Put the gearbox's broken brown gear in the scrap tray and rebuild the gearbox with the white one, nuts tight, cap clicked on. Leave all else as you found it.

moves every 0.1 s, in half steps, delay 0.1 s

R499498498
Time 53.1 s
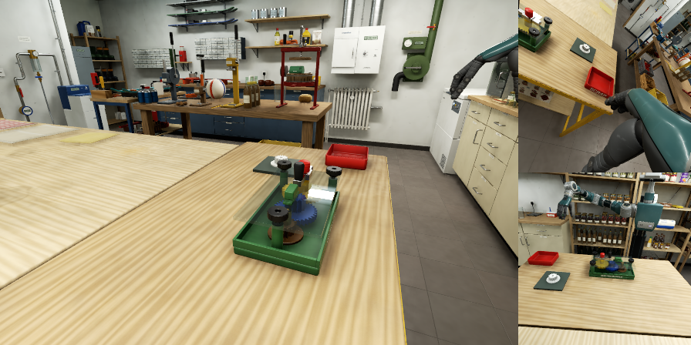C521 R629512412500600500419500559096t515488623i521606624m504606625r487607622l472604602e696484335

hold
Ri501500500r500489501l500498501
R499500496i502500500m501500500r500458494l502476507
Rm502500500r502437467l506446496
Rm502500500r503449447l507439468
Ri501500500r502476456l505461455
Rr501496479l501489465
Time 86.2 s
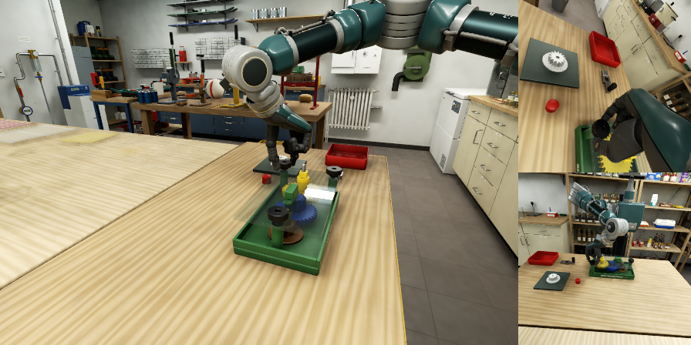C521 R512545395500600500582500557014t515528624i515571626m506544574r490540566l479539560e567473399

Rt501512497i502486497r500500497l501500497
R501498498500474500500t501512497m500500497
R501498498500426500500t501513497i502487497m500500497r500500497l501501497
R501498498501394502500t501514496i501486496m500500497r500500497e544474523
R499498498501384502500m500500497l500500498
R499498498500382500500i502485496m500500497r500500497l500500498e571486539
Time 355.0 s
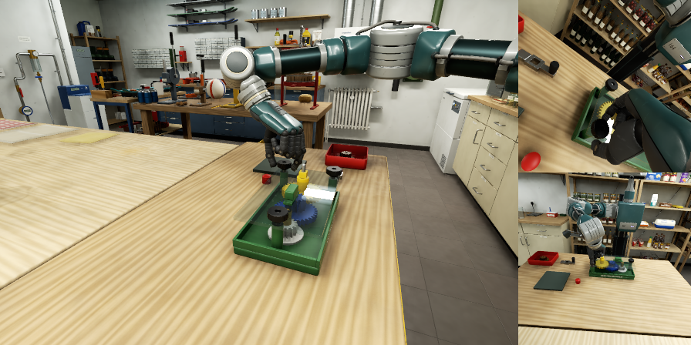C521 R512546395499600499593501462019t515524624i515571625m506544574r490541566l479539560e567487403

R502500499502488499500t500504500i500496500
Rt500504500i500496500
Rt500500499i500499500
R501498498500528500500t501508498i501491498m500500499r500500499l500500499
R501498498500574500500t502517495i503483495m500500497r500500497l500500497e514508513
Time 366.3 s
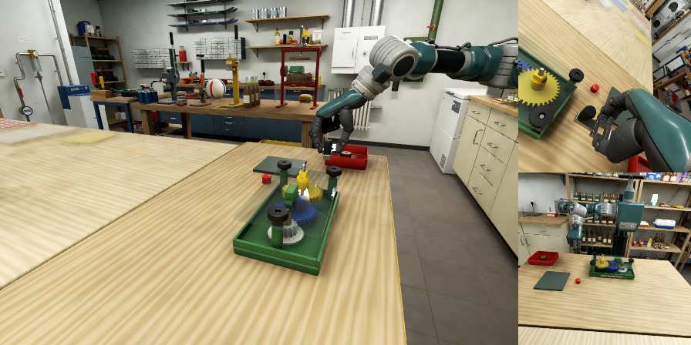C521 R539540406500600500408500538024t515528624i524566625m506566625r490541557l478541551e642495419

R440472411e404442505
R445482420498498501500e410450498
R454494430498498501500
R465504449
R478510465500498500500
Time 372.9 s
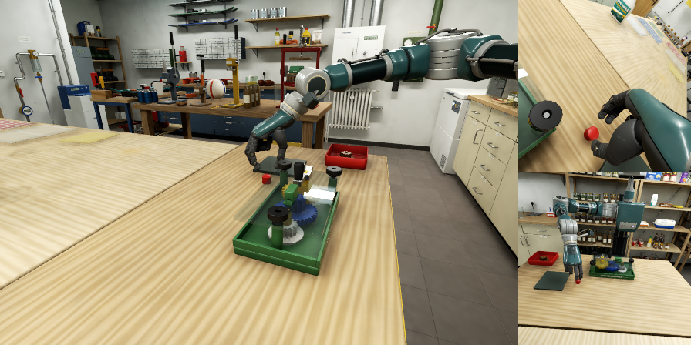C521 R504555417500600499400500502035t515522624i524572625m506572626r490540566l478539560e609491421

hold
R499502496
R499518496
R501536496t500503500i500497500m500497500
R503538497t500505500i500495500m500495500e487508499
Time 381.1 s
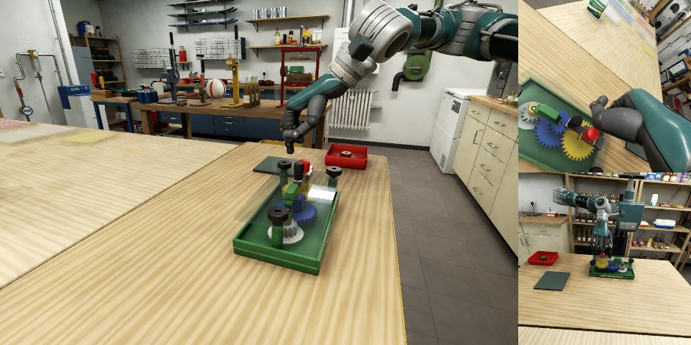C521 R520532380500600500408500539000t540567588i516564628m505549595r488551599l464553596e610478419

Rt488487494i500492498l507494475
Rt496496498i500497499m500500495r500500494l501499491
R501502498t497497498m500500496l500500497
R504512501i500501501e509502502
R507520502t498498499i500499500e511506503
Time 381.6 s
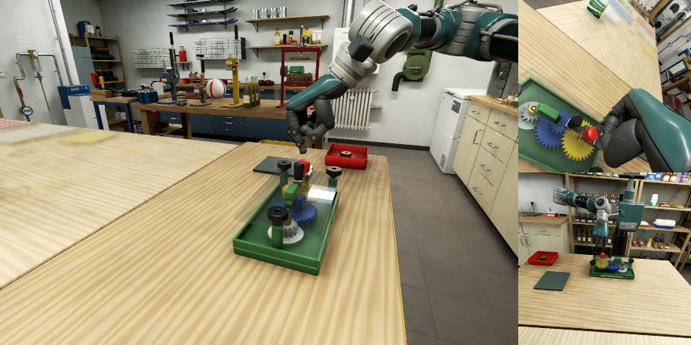C521 R520533380500600500408500539000t522546581i517548625m506544575r490540567l478539560e610478419

R504520501e507510504
R501522498e504510505
R501522498e501512504
R503528495e499510502
R505534495499500498500i500502501e501510502
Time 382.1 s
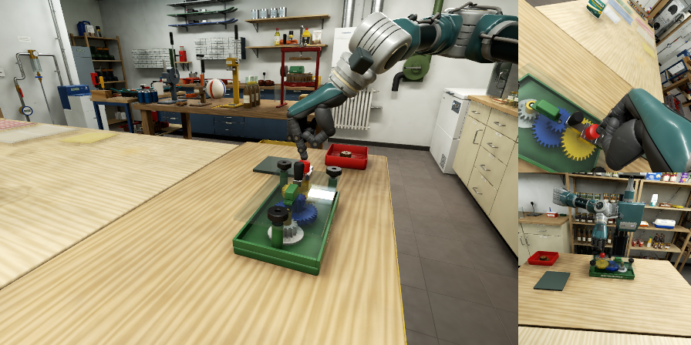C521 R521536381499600500408499539000t521544580i518546624m506543575r490540567l478539559e611479419

R505538495i499504501
Ri499504501
R506532492i499506502
R506514492i499508503
R507494494i499508503
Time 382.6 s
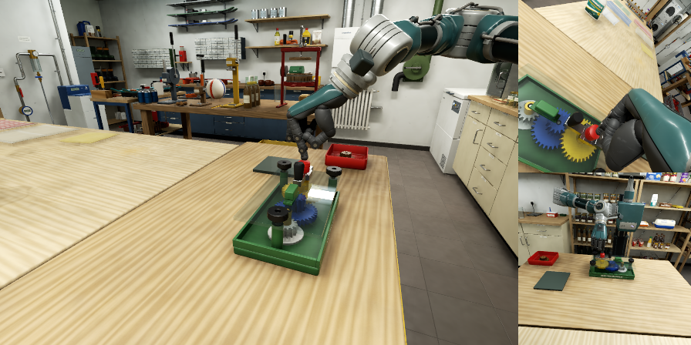C521 R520536381497600500408498540000t521543580i518545623m506543575r490540567l478539559e611479419

R503474495i499505502
R505450495
R523428492i500498499
R544420488e541480497
R562432485i500498499
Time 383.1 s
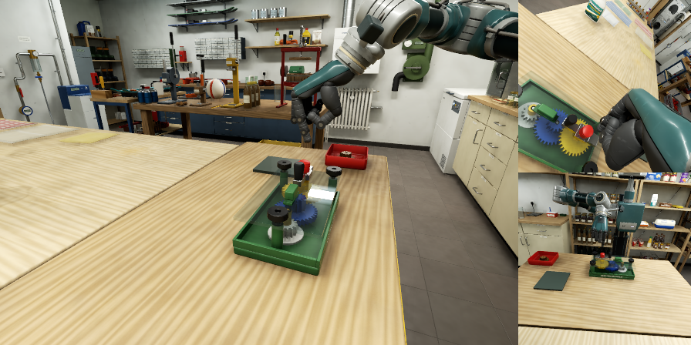C521 R524524380500600500408500539000t521544580i517549625m506543575r490540567l478539559e614477419

R568452484i500498499
R560466486i500497499
R544474488
R523486492
hold
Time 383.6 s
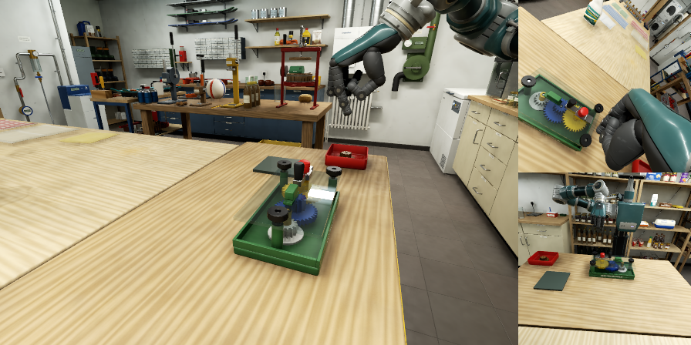C521 R539513377499600500408499539000t521544580i518546624m506543575r490540567l478539559e626476419

hold
hold
Ri500501501
Rt499500510i499511504m500500505r500500501
R501498496t498490532i499531506m499504523r500498515l501498507
Rt495464543i500545503m498527543r499512540l500502529
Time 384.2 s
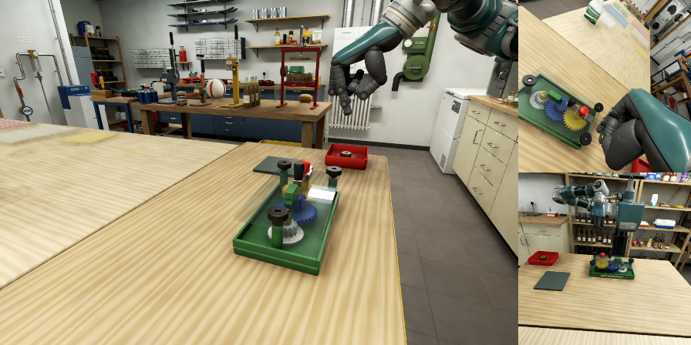C521 R539513377500600500408500539000t521545586i517552626m506543578r490540567l478539560e626476419

Rt495446532i503542499m498551544r498550553l497528547
Rt497457513i505532495m499558526r498566538l492557538
Rt499475500m500532508r499554514l494562513
Rt499490498m500518500r500522499l499537497
Rr500508498l501516493
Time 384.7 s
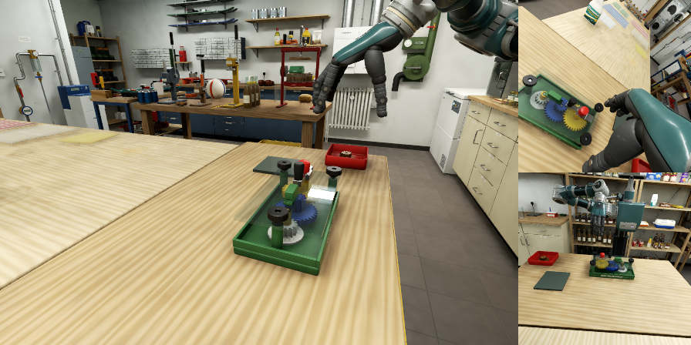C521 R539513377500600500408500539096t516491624i521603625m504600626r488602623l471595607e626476419

Rm500505499l501506497
hold
hold
hold
hold
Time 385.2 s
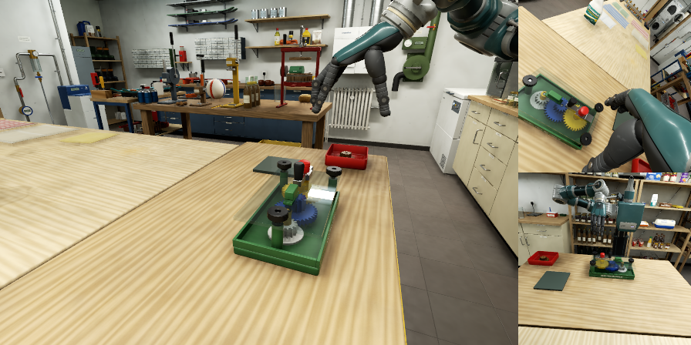C521 R539513377500600500408500539096t515488623i521604625m504606625r488607621l472604603e626476419

hold
hold
hold
hold
hold
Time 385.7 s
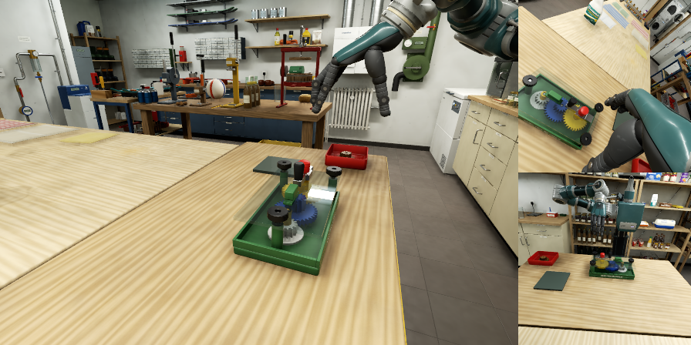C521 R539513377500600500408500539096t515488623i521604625m504606625r488607621l472604603e626476419

done
